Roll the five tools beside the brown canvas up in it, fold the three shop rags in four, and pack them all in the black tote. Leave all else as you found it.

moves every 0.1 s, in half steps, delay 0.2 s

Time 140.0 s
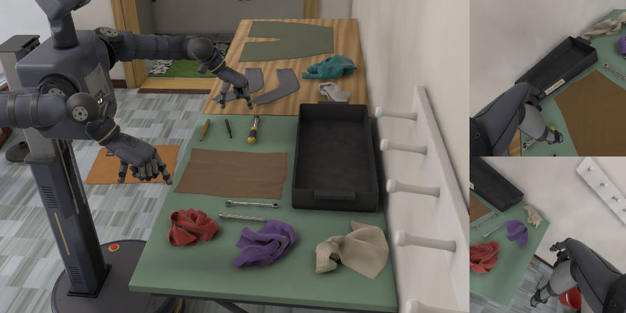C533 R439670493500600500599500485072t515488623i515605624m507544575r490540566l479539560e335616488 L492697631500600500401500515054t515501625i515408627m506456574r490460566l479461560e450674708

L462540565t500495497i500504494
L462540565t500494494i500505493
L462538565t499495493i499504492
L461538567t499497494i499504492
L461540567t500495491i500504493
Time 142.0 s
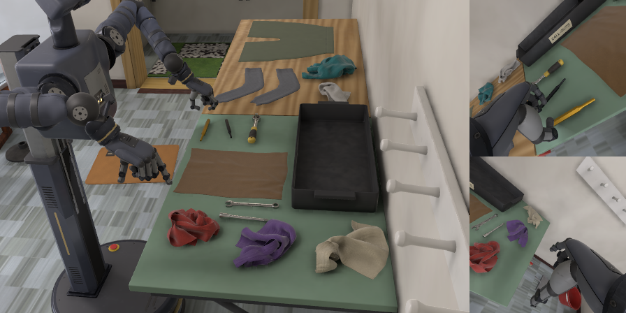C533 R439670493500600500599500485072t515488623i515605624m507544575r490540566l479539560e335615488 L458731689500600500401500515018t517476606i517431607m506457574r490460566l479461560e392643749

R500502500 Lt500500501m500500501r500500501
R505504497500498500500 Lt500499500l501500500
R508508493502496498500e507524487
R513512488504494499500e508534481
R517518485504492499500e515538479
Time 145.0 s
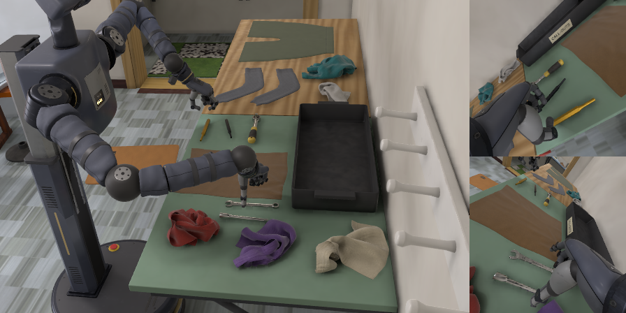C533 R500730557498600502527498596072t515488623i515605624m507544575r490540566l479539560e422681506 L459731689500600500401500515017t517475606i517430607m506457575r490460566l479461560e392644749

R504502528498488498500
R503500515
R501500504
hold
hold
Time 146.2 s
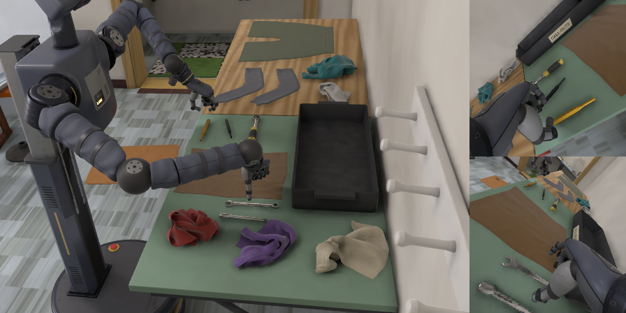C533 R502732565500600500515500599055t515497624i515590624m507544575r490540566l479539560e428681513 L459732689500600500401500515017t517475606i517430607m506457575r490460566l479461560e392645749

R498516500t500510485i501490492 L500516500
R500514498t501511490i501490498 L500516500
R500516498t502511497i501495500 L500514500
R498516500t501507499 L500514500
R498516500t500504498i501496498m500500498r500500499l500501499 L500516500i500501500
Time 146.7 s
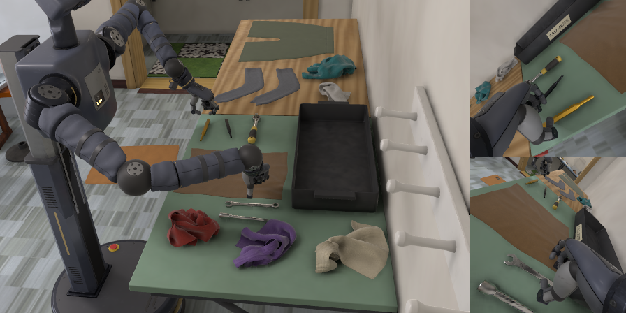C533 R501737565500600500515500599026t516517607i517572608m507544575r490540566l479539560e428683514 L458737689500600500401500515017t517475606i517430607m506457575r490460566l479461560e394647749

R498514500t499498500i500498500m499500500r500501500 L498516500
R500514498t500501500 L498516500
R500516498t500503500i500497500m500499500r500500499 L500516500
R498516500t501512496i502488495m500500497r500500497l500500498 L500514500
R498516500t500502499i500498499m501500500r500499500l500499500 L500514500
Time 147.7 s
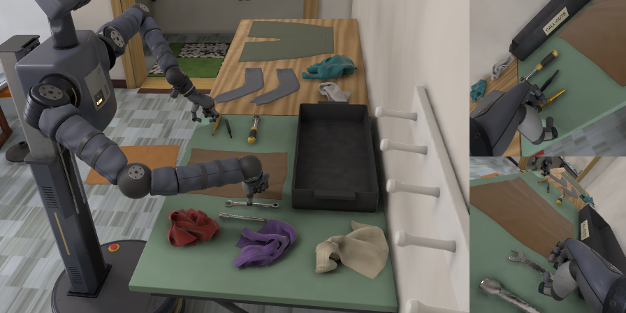C533 R501746564500600500515500599013t517527606i517567608m506543574r490540566l478539559e427687516 L458746689500600500401500515016t517475606i517431607m506457575r490460566l479461560e397653749

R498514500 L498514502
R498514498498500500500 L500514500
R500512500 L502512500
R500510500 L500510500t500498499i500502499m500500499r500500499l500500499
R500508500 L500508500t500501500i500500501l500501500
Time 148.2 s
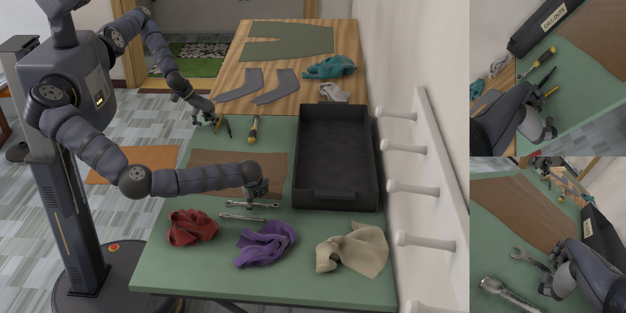C533 R501749564500600500515500599014t517526606i517567608m506543574r490540566l478539559e427688517 L458749689500600500401500515016t517475606i517431607m506457575r490460566l479461560e398655749

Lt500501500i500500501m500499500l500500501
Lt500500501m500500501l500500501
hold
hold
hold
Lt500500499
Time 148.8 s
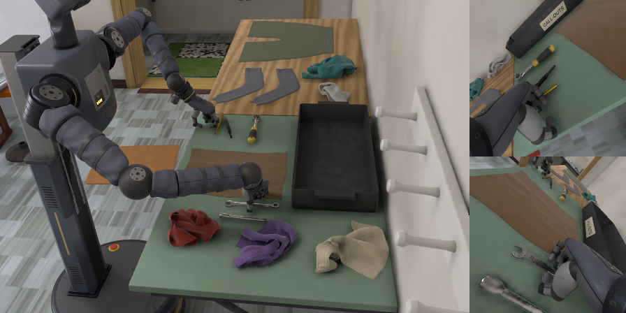C533 R501751564500600499515501599014t517526606i517567608m506543574r490540566l478539559e427689518 L458751689500600500401500515015t517474607i517432608m506457575r490460566l479461560e398656749

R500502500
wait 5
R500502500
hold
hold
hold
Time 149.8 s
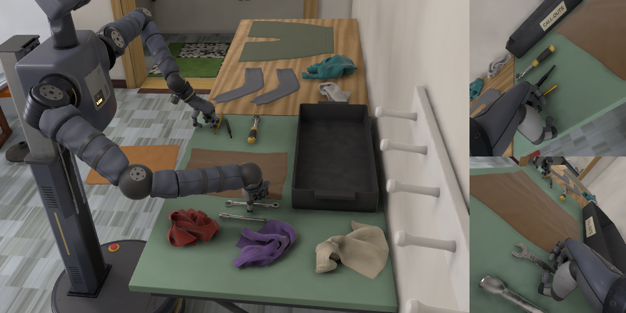C533 R501752564500600499515501599014t517526606i517567608m506543574r490540566l478539559e427689518 L458751689500600500401500515015t517474606i517432608m506457575r490460566l479461560e398656749

L500476500
L502452498500498500500i499500499
L511444498500492500500
L521452498500486500500i500501500
L537460500500482500500
R500500500 L547468500500482500500
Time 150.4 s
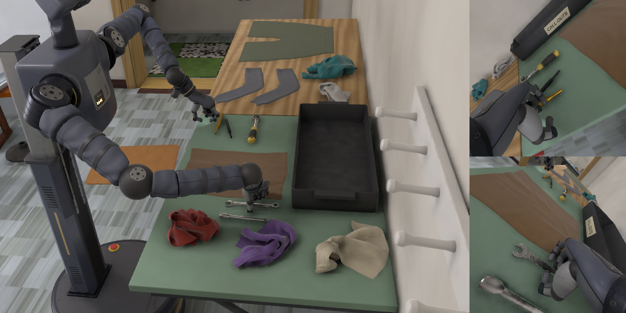C533 R501752564500600499515501599014t517526606i517567608m506543574r490540566l478539559e427689518 L459743689500600500401500513015t517474606i517432607m506457575r490460566l479461560e396652749

L533480499500488500500
hold
L500498500500500500500
hold
hold
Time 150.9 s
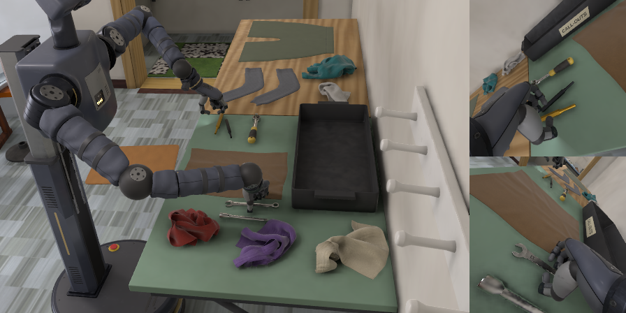C533 R501752564500600499515501599014t517526606i517567608m506543574r490540566l478539559e427689518 L467736689500600500400500501015t517474606i517432608m506457575r490460566l479461560e399654749

hold
hold
R500502500
R500504500
hold
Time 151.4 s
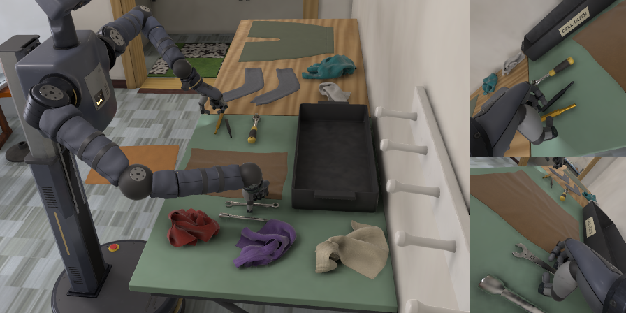C533 R501752564500600499515501599014t517526606i517567608m506543574r490540566l478539559e427689518 L467736689500600500400500501015t517474606i517432608m506457575r490460566l479461560e398654749

R500502500
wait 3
R500502500
hold
hold
Ri499501500
R500504500
hold
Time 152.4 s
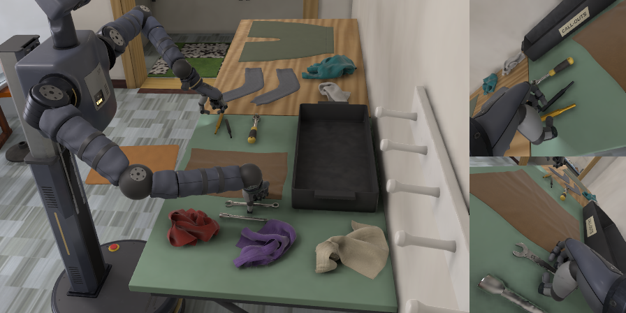C533 R501753564500600500515500599014t517526606i518567607m506543574r490540566l478539559e427690518 L467736689500600500400500501015t517474606i517432608m506457575r490460566l479461560e398654749

hold
Rt501504500i500497501
Ri500496501
Rt500504500
Rt500503500i500496500
Ri501496500
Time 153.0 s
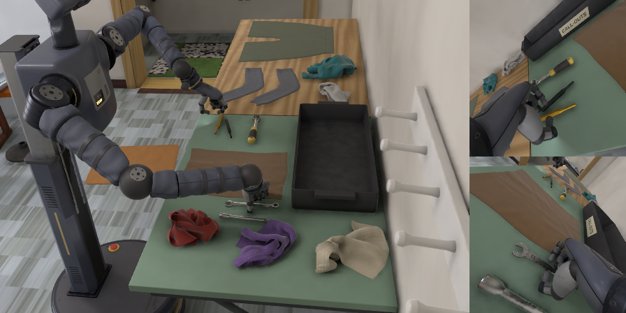C533 R501753564500600500515500599010t518529606i518565607m506543574r490540566l478539559e427690518 L467736689500600500400500501015t517474606i517432608m506457575r490460566l479461560e398654749

Rt500502500i500496500
Rt500502500i500496501
Rt500503500i500496501
R498504498t500503500i500496501
Rt500500499i500499499
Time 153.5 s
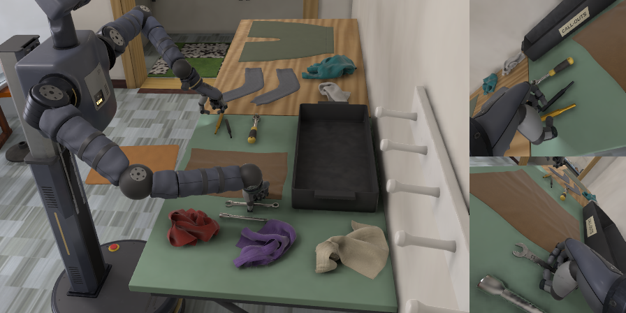C533 R501753564500600500515500599004t517533606i518560607m506543574r490540566l478539559e427690518 L467736689500600500400500501015t517474606i517432608m506457575r490460566l479461560e398654749

Rt501502498i501498498m500500498r500500499l501501499
Rm500500497r500500497l501501498
Rt500503499i500497499m500500497l501500497
Rm500500497r500500497l500500498
Rm500500497r500500497l500500498
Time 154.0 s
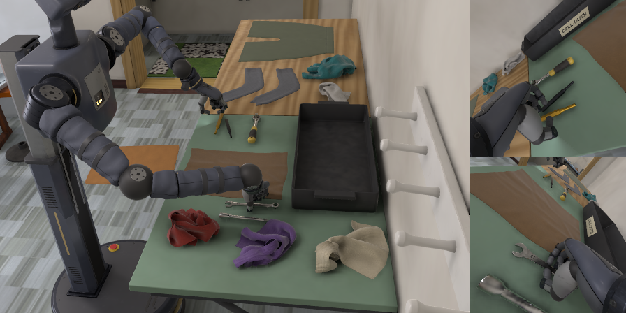C533 R501753564500600500515500599002t518534605i519558607m506543572r490540564l479539557e427690518 L467736689500600500400500501015t517474606i517432608m506457575r490460566l479461560e398654749

R500502498m500500497r500501498l500501498
hold
hold
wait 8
R500494500
R500488498
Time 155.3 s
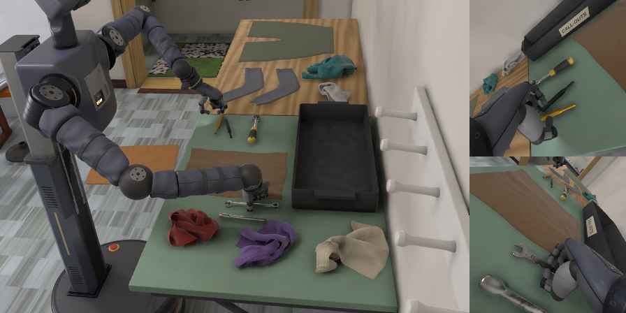C533 R501753564500600500515500599002t517534606i518558607m506543568r490541561l479540554e427690518 L467736689500600500400500501015t517474606i517432608m506457575r490460566l479461560e398654749

R500482498
R500476500502500498500t501504499i501496499m500501499r499501498
R500474500t501505498i501495498m500501498l500501499
R498476500t501506497i501495498m500501498r500501498l500501498
R500482500t501507496i501495498m500500497r500501498
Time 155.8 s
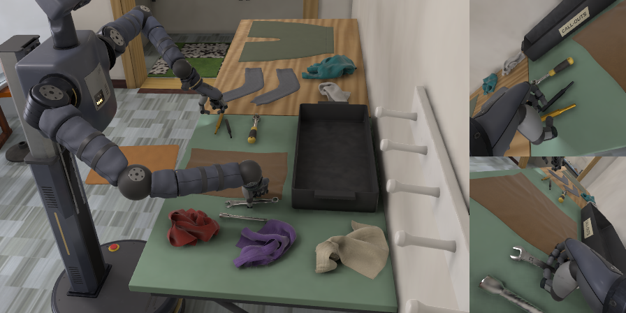C533 R501749564501600500515500599001t517534606i519557607m506544567r490541560l479540554e426689517 L467736689500600500400500501015t517474606i517432608m506457575r490460566l479461560e398654749

R500488500r500501498l500501498
R500494500m500500498r500501498
Rm500501499 L500500500
hold
hold
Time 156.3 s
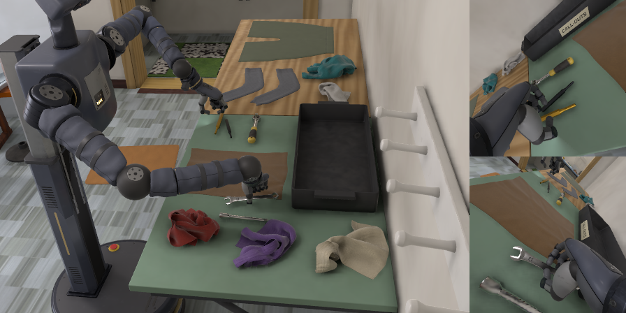C533 R501745564501600500515500599001t518534607i519556607m506545563r490543557l478542551e426687515 L467736689500600500400500501015t517474606i517432608m506457575r490460566l479461560e398654749

R494490511500508500500
R487480522500516502500
R480472528500524502500
R478470536500530500500
R478478538500532500500
R476488538500532500500
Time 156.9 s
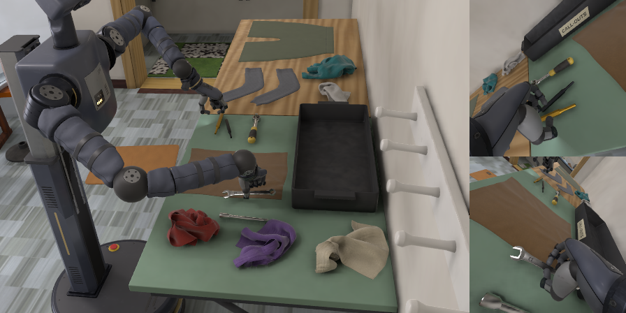C533 R499742568500600500526500597002t518534607i519556607m506545563r490543556l478542551e424687512 L467736689500600500400500501015t517474606i517432608m506457575r490460566l479461560e398654749

R476496538500532500500e489498485
R478498538500534500500
R478500536502534500500
R478500536502532502500
R478500536500532502500t501508495i500496499
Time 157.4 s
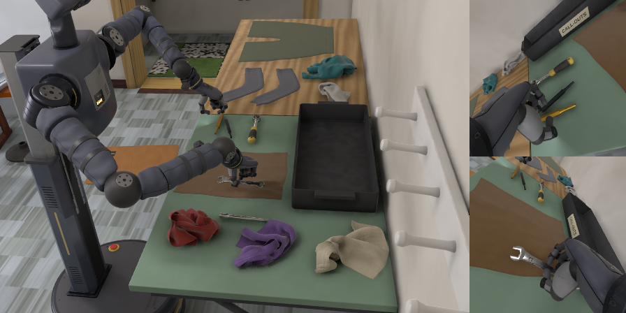C533 R492738578500600499554500584002t518534607i519556607m506545563r490543556l478542551e420687507 L467736689500600500400500501015t517474606i517432608m506457575r490460566l479461560e399654749

R478500536500532500500
R478502536500532500500
R478502536500532500500
R480500537500534500500
R480500537500534500500
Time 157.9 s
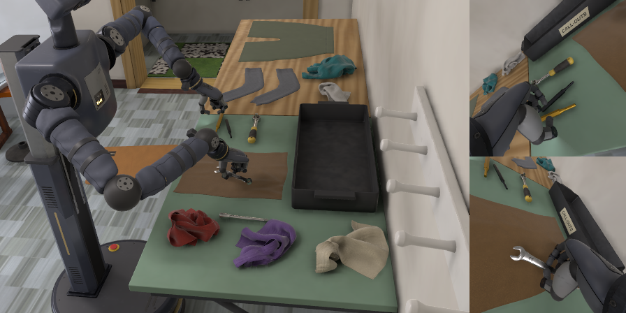C533 R486739589500600500578500563002t518534607i519556607m506545563r490543556l478542551e419693510 L467736689500600500400500501015t517474606i517432608m506457575r490460566l479461560e399654749

R478502534500532500500
R478502534500532500500e507522534
R478502534500532500500e509522537
R478504534500532500500e507524542
R479506532500532500500
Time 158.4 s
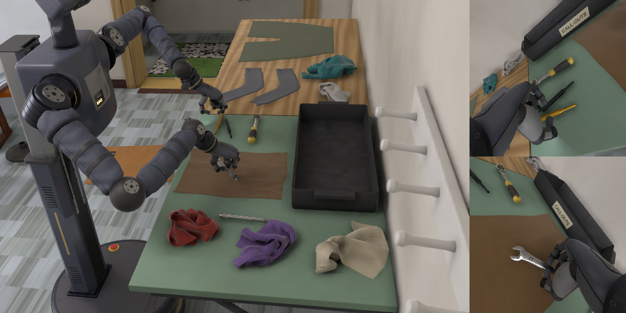C533 R481739598500600500592500539002t517534607i519556607m506545563r490543556l478542551e420698517 L467736689500600500400500501015t517474606i517432608m506457575r490460566l479461560e399654749

R479502532500532500500
R477504532500532500500
R477506532498532500500
R477518530498530502500
R480526526500526500500
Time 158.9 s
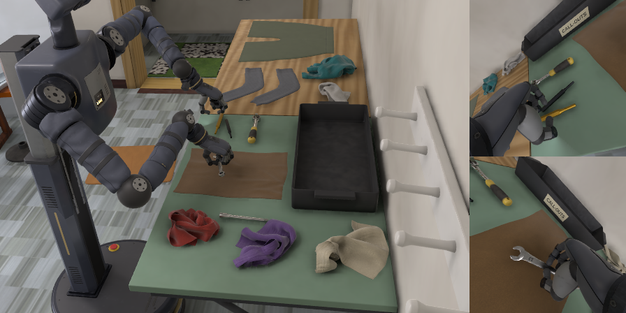C533 R475740607500600501600500509002t517534607i519556607m506545563r490543556l478542551e421705529 L467736689500600500400500501015t517474606i517432608m506457575r490460566l479461560e398654749

R484532519500522500500
R489530514500516500500
R492518507500508500500
R498506502
hold
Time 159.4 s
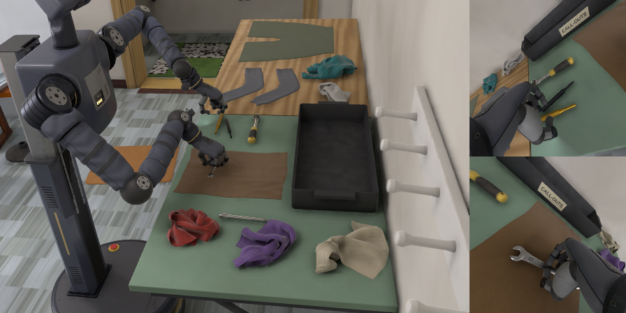C533 R470747613500600500599500486002t517534607i519556607m506545563r490543556l478542551e419711540 L467736689500600500400500501015t517474606i517432608m506457575r490460566l479461560e399654749

hold
R500504500e504496499
R500508500
R500510500
R500510500
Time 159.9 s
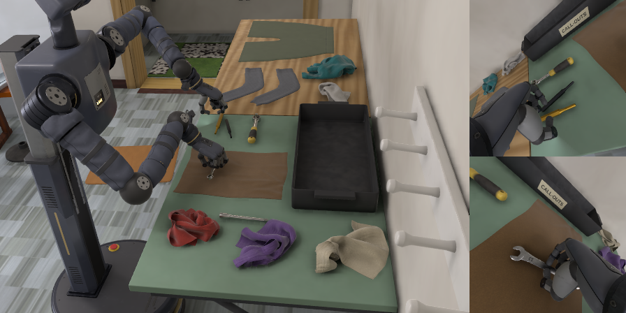C533 R470748613500600500599500485002t517534607i519556607m506545563r490543556l478542551e419712540 L467736689500600500400500501015t517474606i517432608m506457575r490460566l479461560e399654749

hold
R498502500
hold
R500500500
Rt501506497i500497500
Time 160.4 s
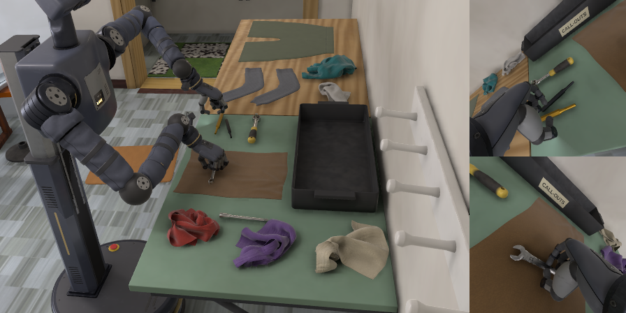C533 R470750613500600500599500485001t518534607i519556607m506545563r490543556l478542551e418712540 L467736689500600500400500501015t517474606i517432608m506457575r490460566l479461560e398654749

Rt500502499i500499500
Rt500499500i500501500
Rt500498500i500502499
Rt500496500i500503499
Rt500495500i499506500m500500501r500500501l500500501
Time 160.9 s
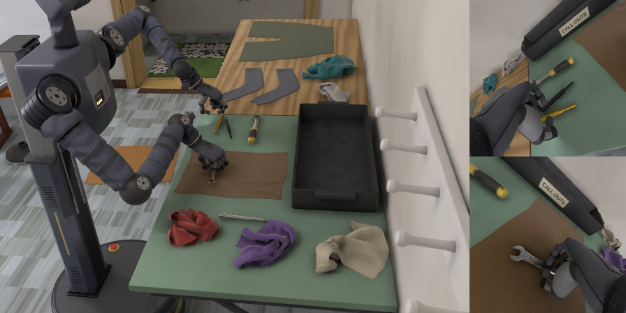C533 R470751613500600500599500485003t517533607i518557608m506545563r490543556l478542551e418712540 L467736689500600500400500501015t517474606i517432608m506457575r490460566l479461560e398654749

Rt500495500i499508501m500499505r500499502l500498503
Ri499506500m500500506r500497504l501497505
Rm500500506r500497504l500499504
Ri500501500m500500505r500498504l500500503
Rm500499504r500500502l500500503
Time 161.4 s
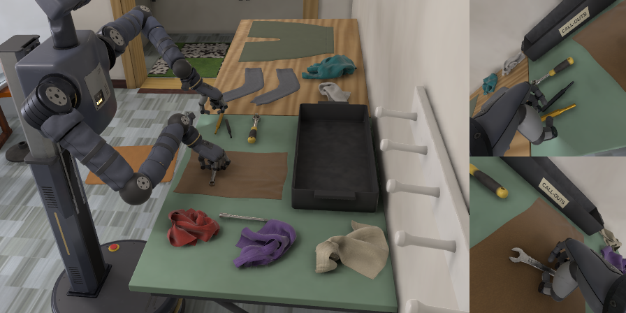C533 R470750613500600500599500485013t517527607i517566608m506545568r490541560l478540555e418712540 L467736689500600500400500501015t517474606i517432608m506457575r490460566l479461560e398654749

Rm500499503r500500502
Rr500500502
Rr500500502l501500501
Rr500500502
hold
Rr500501501
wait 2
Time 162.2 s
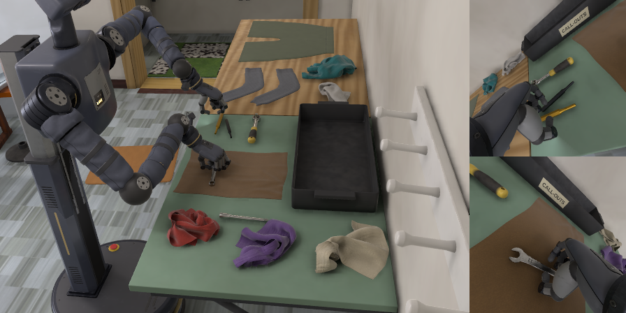C533 R470750613500600500599500485013t517527607i517567608m506544574r490540566l479540559e418712540 L467736689500600500400500501015t517474606i517432608m506457575r490460566l479461560e398654749

Lt500501501i500498502
Lt501506509i499491511m499499511
Lt501519517i501478517m499487533
Lt500530516i503469513m499456547
Lt498530507i507474504m501443536
Lt498518500i503487499m501459515
Lt498508498i504496499m501476501
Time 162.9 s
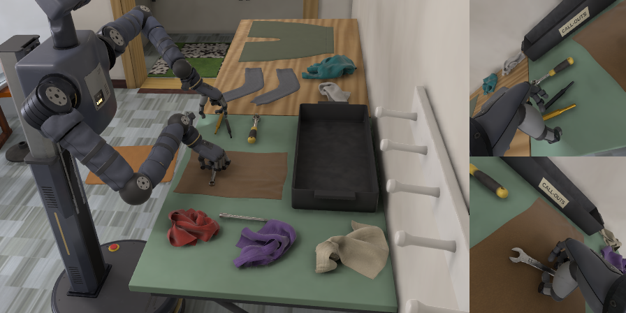C533 R470750613500600500599500485013t517527607i517567608m506544574r490540566l479540559e418712540 L467736689500600500400500501081t517504625i520398625m505418624r490460566l479461560e398654749

hold
hold
R500478500 L506500499500498500500t500491501i500508501m500511500
R500458498500500502500 L513500499500496500500t500489501i500512501m500512500
R505454495500492502500 L516498499500494500500t500487501i500513501m500511500
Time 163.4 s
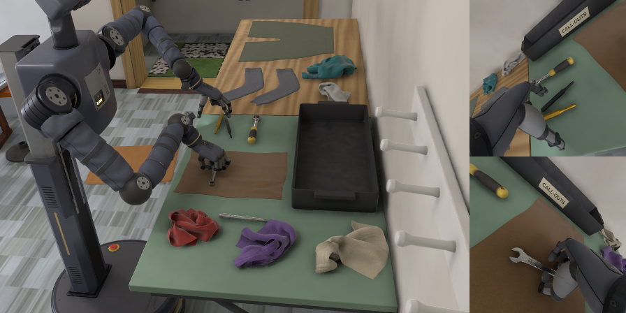C533 R470750613500600500599500485013t517527607i517567608m506544574r490540566l479540559e418712540 L467736689500600500400500501096t515512623i524395624m506395625r490460566l479461560e398654749

R508460491500484500500 L515500499500494500500t500488500i500511500m500512500
R510466482500474500500 L513500499500496500500t500488500i500511500m500512500
R512472470500466500500e508470442 L511500498500496500500t500488500i500510500m500512500
R515478458500462500500 L509498498500496500500t500489500i500511500m500512500
R517482450500462500500 L509498498t500490500i500512500m500512500
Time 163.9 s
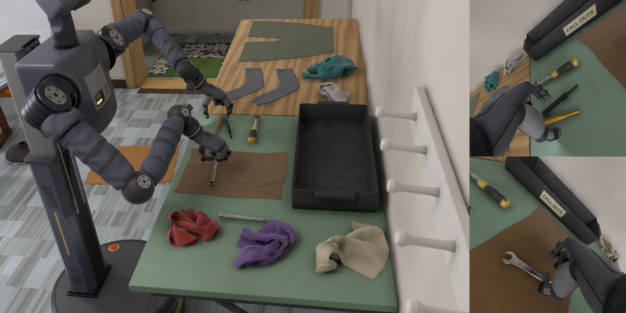C533 R472739610499600500600501500013t517527607i517567608m506544574r490540566l479540559e421708536 L471736689500600500400500496060t515491624i524415626m506416626r490460566l479461560e401657748

R520484445500464500500 L508500500500498500500t500491500i500512500m500512500
R521486441502464500500 L506500499500496500500t500491500i500506500m500506500
R521488439502462500500 L506500499500496500500t500501500m500501500
R522490435500462500500 L506500499500496500500t500491498i499507498m500506498r500500499l500500499
R521496437500462500500 L506500499t500497500i500503500m500502500r500500501
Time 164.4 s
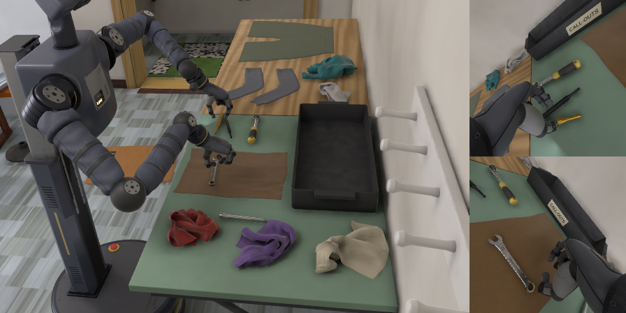C533 R478734594500600500592500538013t517527607i517567608m506544574r490540566l479540559e418697514 L474736688500600500400500493031t515477625i524431626m506432626r490460566l479461560e402660747

R521498439500464500500 L506500499500496500500t501490498i500505499m500505499r500500499
R521500441500464500500 L508500500t502479493i499511497m500510496r500500498l501499498
R521500441502462500500 L508502500500498500500t500501500i500499500m500498500r500500501l501500500
R519506441502462500500 L508502500500498500500
R521508441500464500500 L508504500
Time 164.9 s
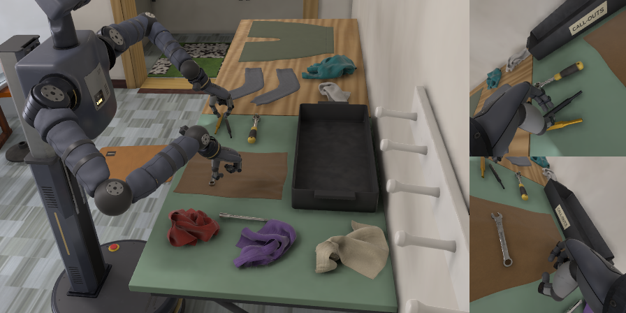C533 R483734578500600500574501568013t517527607i517567608m506544574r490540566l479540559e414688501 L476736688500600500401500490005t516461621i523441623m506440623r490460565l479461558e404661747

R521512441500462500500 L508506500500496500500
R519514439500462500500t500501500 L508508500
R520516435500462500500 L510508500
R520518435500462500500 L508508500500498500500
R519520441500464500500 L508508500500496500500
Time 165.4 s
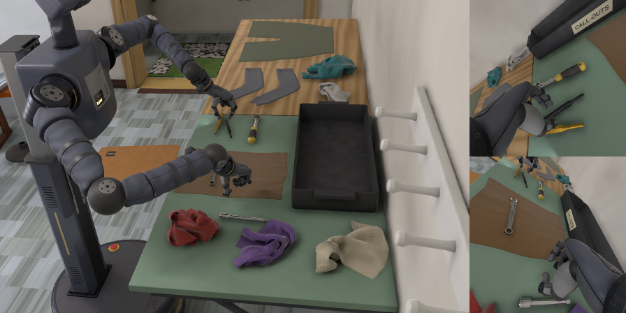C533 R488737563499600500550500587013t517527607i517567608m506544574r490540566l479540559e412685498 L478738688500600500401500488023t515472624i523434625m506433625r490460566l479461559e405663746

R517520448500468500500i500499500 L506508499
R513518458500476500500 L506506499
R509514467498482500500 L504504501
R506508481498490500500 L502502500500498498500
hold
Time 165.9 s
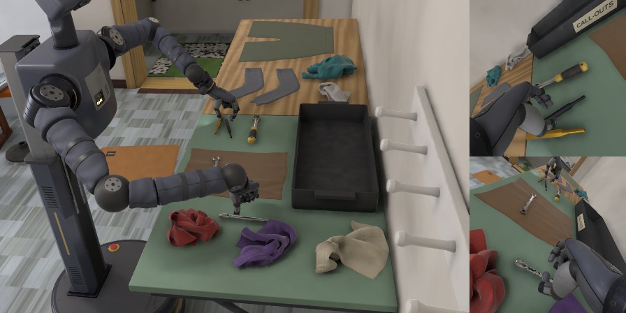C533 R493742548499600500522500598012t517528607i517566608m506544574r490540566l479540559e416685502 L480740688499600500401499486024t515472624i523434625m506433625r490460566l479461559e407666745

L498500500500500500500
hold
L500500500
R500508500 L502506498
R500516500 L502512498
R500526502500498498500 L502520498
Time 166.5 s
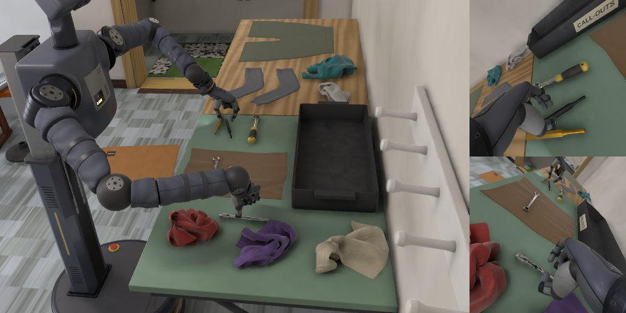C533 R493742547499600500521501598012t517528607i517566608m506544574r490540566l479540559e417685502 L480740688500600500401500485024t515472624i523434625m506433625r490460566l479461559e407666745

R500530502 L502524500
R500530502e503506507 L502524500502500500500
R500526500 L502520498
R500522500 L500516498
R500516500 L500512500
